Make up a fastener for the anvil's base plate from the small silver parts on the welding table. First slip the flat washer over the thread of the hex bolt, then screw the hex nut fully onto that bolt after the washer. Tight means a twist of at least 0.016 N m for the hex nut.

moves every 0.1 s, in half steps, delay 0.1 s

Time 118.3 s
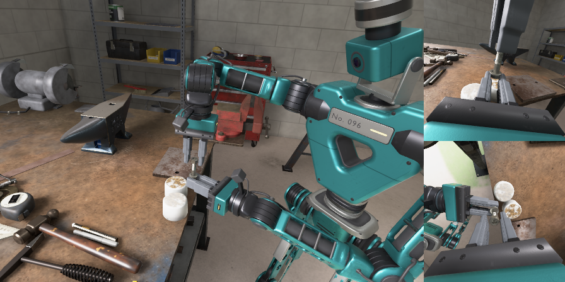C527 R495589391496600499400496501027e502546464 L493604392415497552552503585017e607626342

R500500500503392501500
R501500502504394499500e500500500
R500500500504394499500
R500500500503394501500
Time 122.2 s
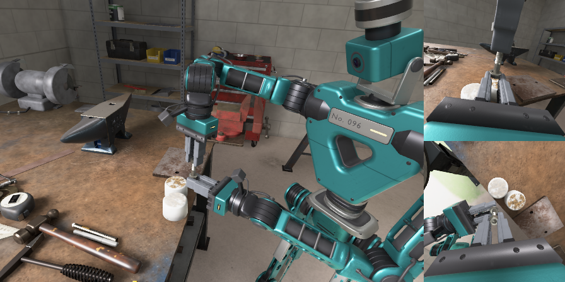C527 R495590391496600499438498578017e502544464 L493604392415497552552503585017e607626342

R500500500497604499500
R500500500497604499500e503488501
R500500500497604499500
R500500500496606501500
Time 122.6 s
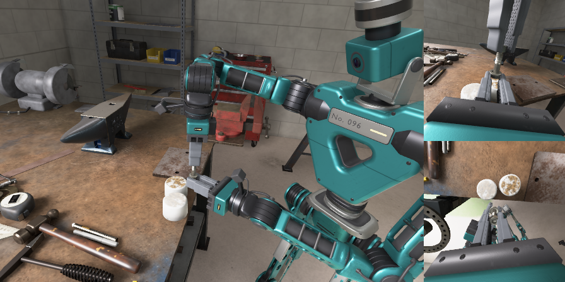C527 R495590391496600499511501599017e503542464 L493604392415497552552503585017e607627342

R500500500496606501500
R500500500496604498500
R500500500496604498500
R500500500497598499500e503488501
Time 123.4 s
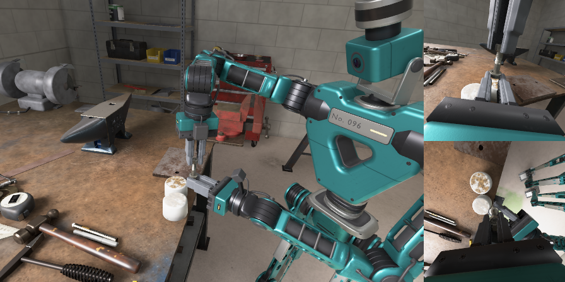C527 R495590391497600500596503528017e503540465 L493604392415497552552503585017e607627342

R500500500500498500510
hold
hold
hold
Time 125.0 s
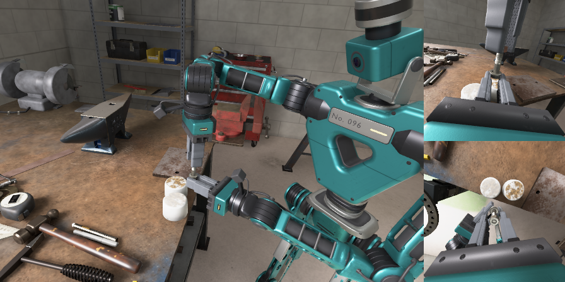C527 R495590391497600499447499585027e502545464 L493604392415497552552503585017e607626342

R500500500503394501500
R500500500503394501500
R500500500503394501500
R500500500504394502500
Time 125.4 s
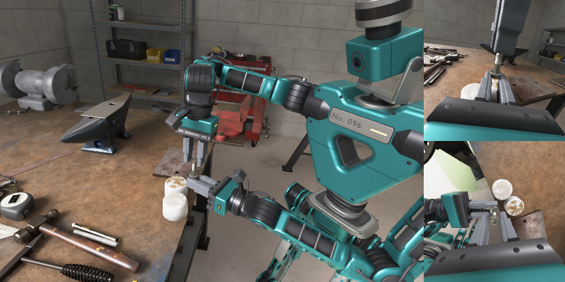C527 R495590391497600499402497520027e502546464 L493604392415497552552503585017e607626342

R500500500504394502500
R500500500503392501500e500502500
R500500500504394499500
R500500500503394501500
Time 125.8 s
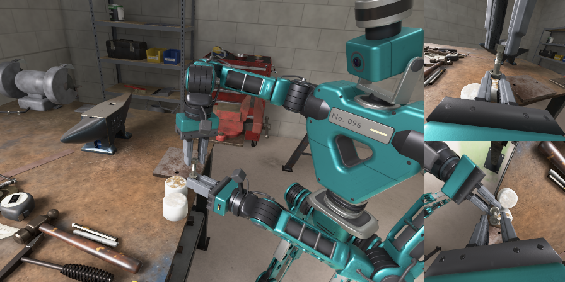C527 R495590391496600499418496443027e502547464 L493604392415497552552503585017e607626342

R500500500503394501500
R500500500504394502500e500500500
R500500500506392501500
R500500500504392499500
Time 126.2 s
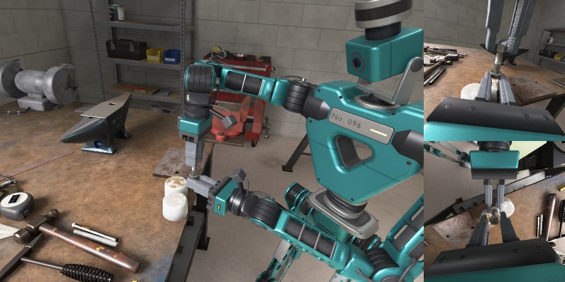C527 R495590391496600499483498401027e501548464 L493604392415497552552503585017e607626342

R500500500503394501500
R500500500503394501500
R502500499503400501500e500500500
R500500500503438501500
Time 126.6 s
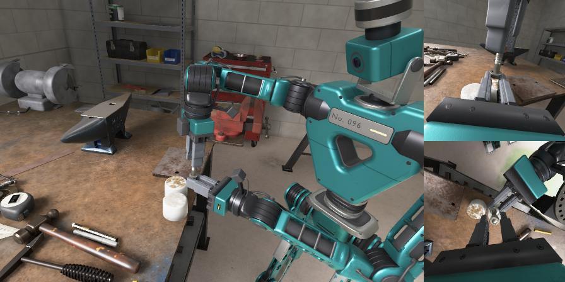C527 R495590391497600499559501419027e501549464 L493604392415497552552503585017e607626342

hold
R500500500500496500500
R500500500500500500473
hold
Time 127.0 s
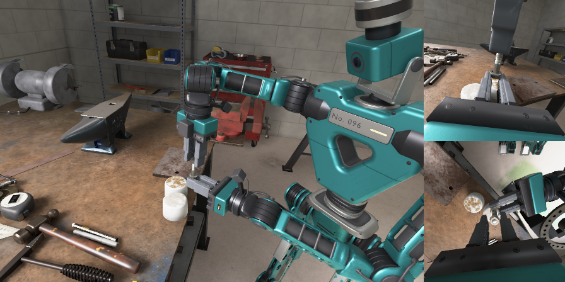C527 R495590391496600499573502432027e501549464 L493604392415497552552503585017e607626342

hold
hold
hold
hold
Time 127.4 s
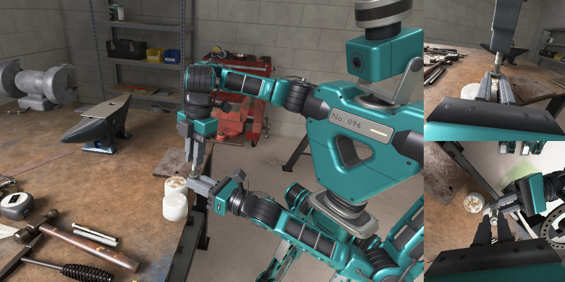C527 R495590391496600499573502431017e501549464 L493604392415497552552503585017e607626342

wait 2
R500500500498544501500
R500500500497590499500
R500500500496608498500
R500502500497608499500
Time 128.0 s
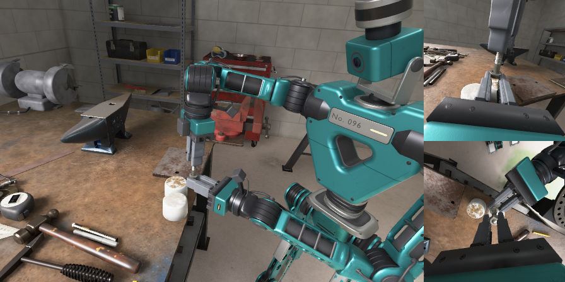C527 R495590391497600499528500404017e501549464 L493604392415497552552503585017e607626342

R500500500497608499500e501492502
R502500499496608501500
R500500500496608501500
R500502500497608499500
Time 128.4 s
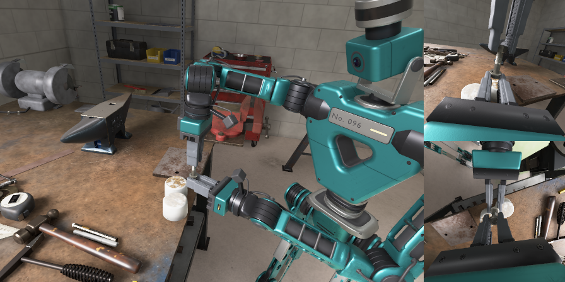C527 R495590391496600499449498414017e501547464 L493604392415497552552503585017e607626342

R500500500497608499500e502490499
R500500500496608501500
R500500500496608501500
R500502500496608501500
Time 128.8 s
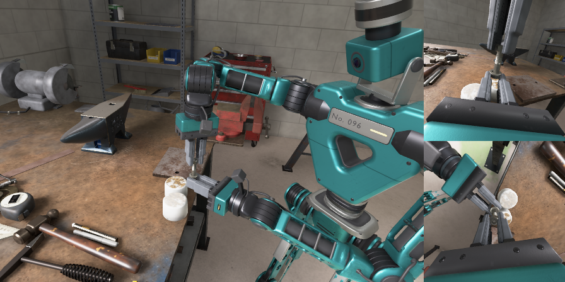C527 R495590391496600499402496478017e502546464 L493604392415497552552503585017e607626342

R500502500497608499500
R500500500497608499500e502490499
R500500500497608499500
R500500500496608501500
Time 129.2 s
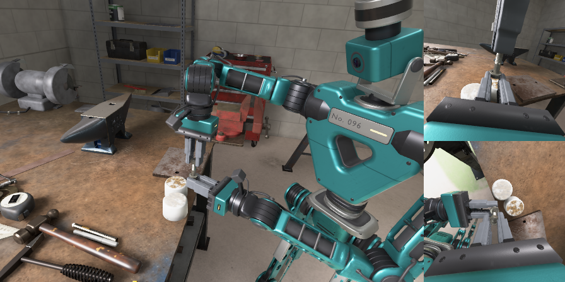C527 R495590391497600499417498556017e502545464 L493604392415497552552503585017e607627342

R500500500497608499500
R500500500497608499500e502490499
R500502500497608499500
R500500500497608499500
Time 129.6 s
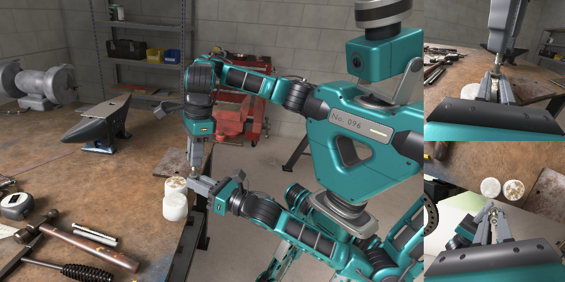C527 R495590391496600499484500599017e502543465 L493604392415497552552503585017e607626342

R500500500497608499500
R500500500497608499500
R500502500497608499500e503488501
R500502500497610499500
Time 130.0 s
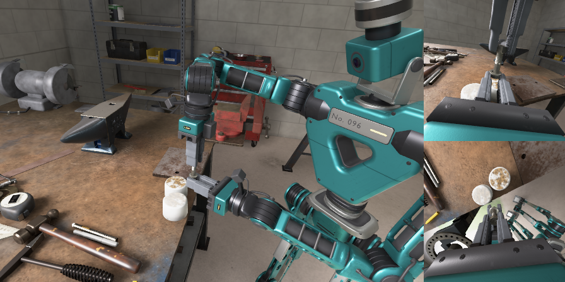C527 R495590391496600499561503579017e503542465 L493604392415497552552502585017e607627342

R500500500497608499500
R500500500497600499500
R500500500497564499500
hold
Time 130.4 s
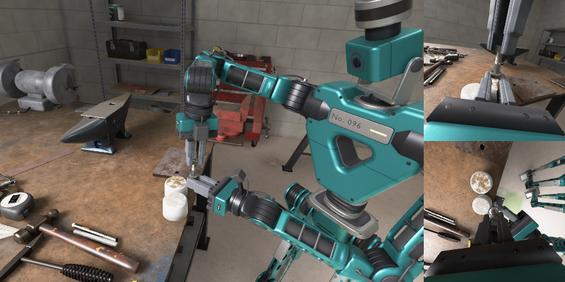C527 R495590391496600499597504523017e503541465 L493604392415497552552503585017e607627342

hold
hold
R500500500500500500510
hold
hold
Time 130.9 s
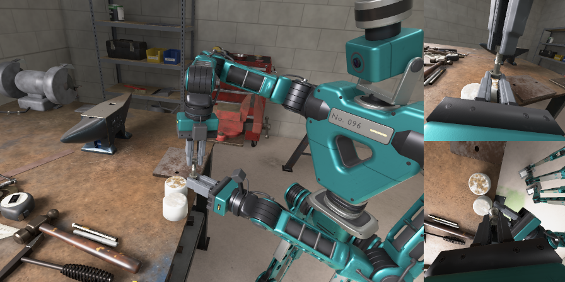C527 R495590391496600499598504522021e503541465 L493604392415497552552503585017e607627342

hold
hold
hold
R500500500502476499500
R500500500503434501500
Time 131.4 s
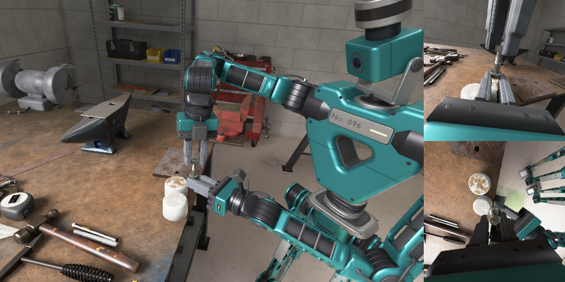C527 R495590391496600499596504528027e503541465 L493604392415497552552503585017e607627342

R500500500503404501500e500500500
R500500500503394501500
R500500500503394501500
R500500500504394502500
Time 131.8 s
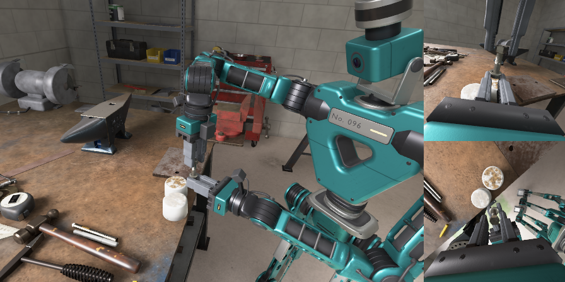C527 R495590391497600499550503586027e503542465 L493604392415497552552503585017e607627342

R500500500504392502500
R500500500504392499500
R500500500504394499500e499502503
R500500500503394501500
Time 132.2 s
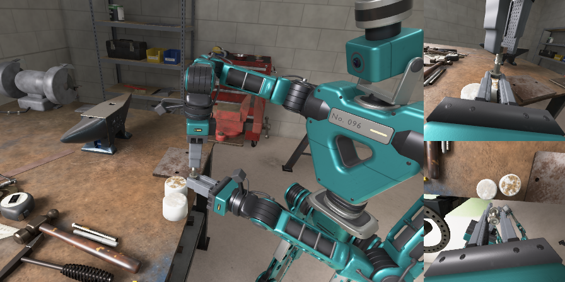C527 R495590391497600500472500596027e502544464 L493604392415497552552503585017e607626342

R500500500503394501500
R500500500503394501500
R500500500503392501500
R500500500504392502500e500500500
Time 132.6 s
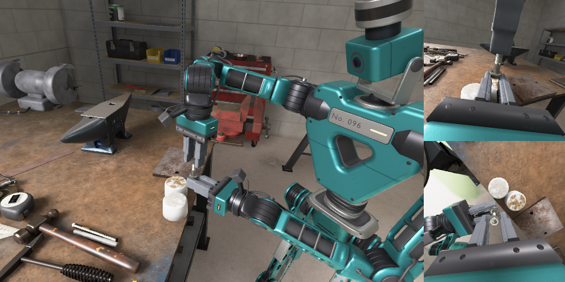C527 R495590391497600499411498546027e502546464 L493604392415497552552503585017e607626342

R500500500504394502500
R500500500503394501500
R500500500504394499500
R500500500504394499500
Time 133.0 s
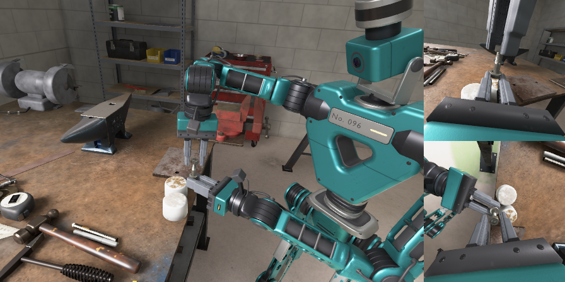C527 R495590391496600499405496468027e502546464 L493604392415497552552503585017e607626342

R502500499503394501500
R500500500503392501500e500500500
R500500500503392501500
R500500500503394501500
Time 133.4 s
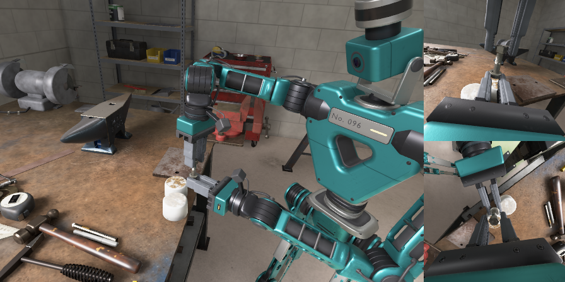C527 R495590391497600499457498410027e502547464 L493604392415497552552503585017e607626342

R500500500504394502500
R500500500504392502500
R500500500503392501500e500500500
R500500500504394499500
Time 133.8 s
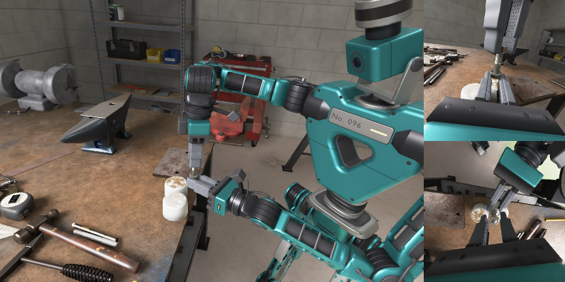C527 R495590391496600499536500407027e501549464 L493604392415497552552503585017e607626342

R500500500503418501500
R500500500501460502500
hold
hold
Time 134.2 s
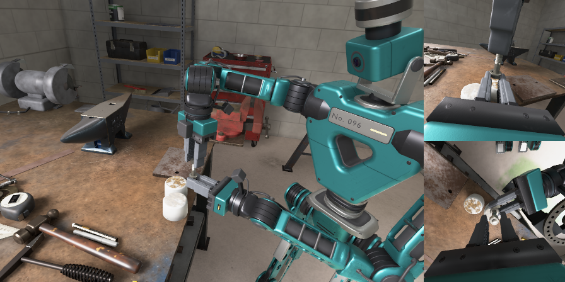C527 R495590391496600499568502426027e501549464 L493604392415497552552503585017e607626342

R500500500500500500473
hold
hold
hold
hold
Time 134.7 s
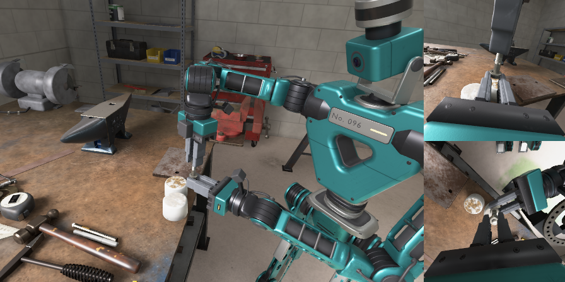C527 R495590391496600499568502426017e501549464 L493604392415497552552503585017e607626342

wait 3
R500500500499544498500
R500500500497588499500
R500500500497604499500
R502500499497604499500e501492502
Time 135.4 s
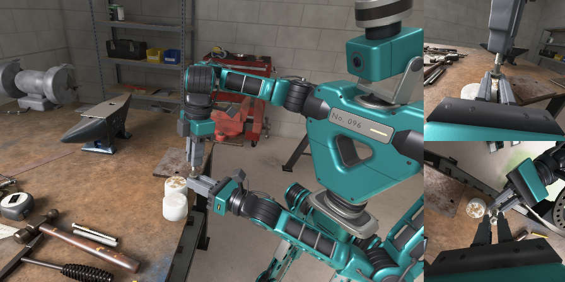C527 R495590391496600499532501405017e501549464 L493604392415497552552503585017e607626342

R500502500496604498500
R500500500494604499500
R500500500497604499500
R500500500497604499500e502490499
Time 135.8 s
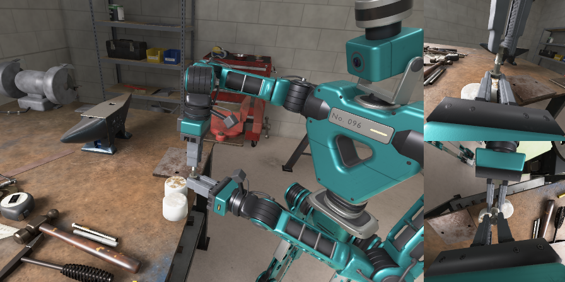C527 R495590391496600499455498411017e501548464 L493604392415497552552503585017e607626342

R502500499496606501500
R500500500496606501500
R500500500497604499500
R500502500497604499500
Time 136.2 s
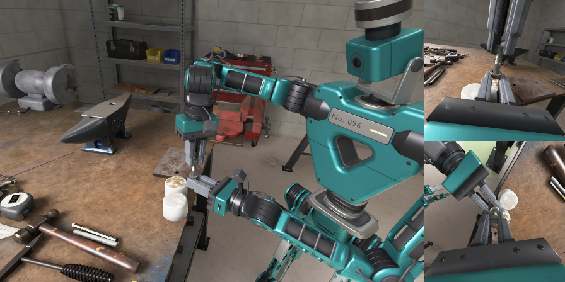C527 R495590391496600499405496469017e502546464 L493604392415497552552503585017e607627342

R500502500496604501500e502490503
R500500500496606501500
R500500500497606499500
R499500498497604499500
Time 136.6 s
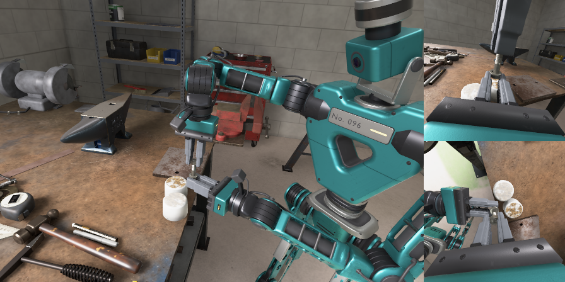C527 R495590391496600499411497546017e502545464 L493604392415497552552503585017e607626342

R500500500497604499500
R500500500496604501500
R500502500496604501500e502492503
R500502500497604499500
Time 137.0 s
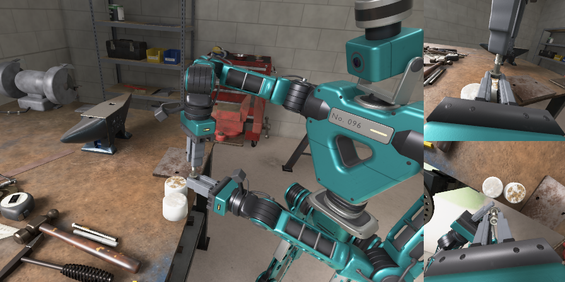C527 R495590391496600499470500595017e502544465 L493604392415497552552503585017e607626342

R500500500497604499500
R500500500497606499500
R500500500497606499500e502490503
R500500500497604499500
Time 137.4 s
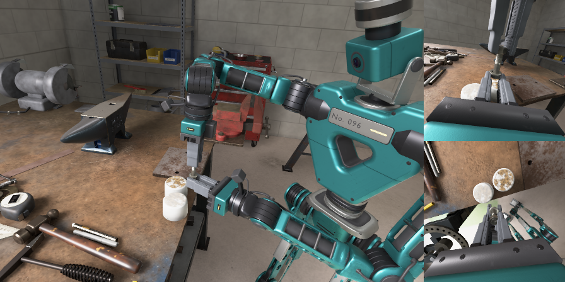C527 R495590391496600499547503588017e503543465 L493604392415497552552503585017e607626342

R500500500497604499500
R500502500497596499500
R500502500499560498500
R500500500500522500500
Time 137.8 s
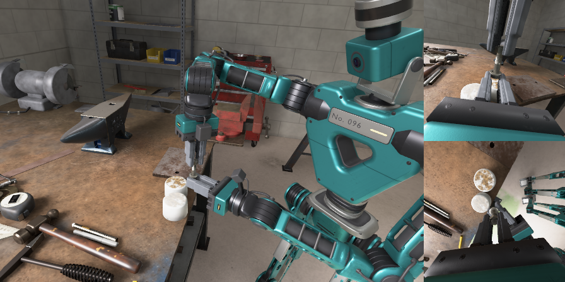C527 R495590391496600499593504535017e503542465 L493604392415497552552503585017e607626342

hold
hold
R500500500500500500510
hold
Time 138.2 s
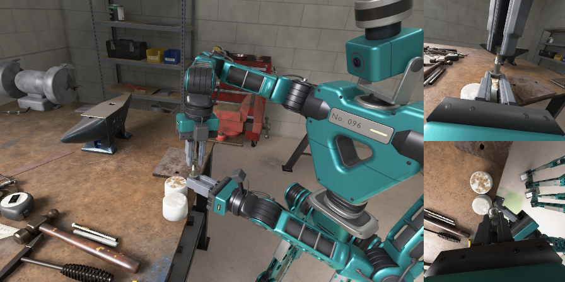C527 R495590391496600499595504531017e503542465 L493604392415497552552503585017e607626342

hold
hold
R500500500500492500500
R500500500502456499500
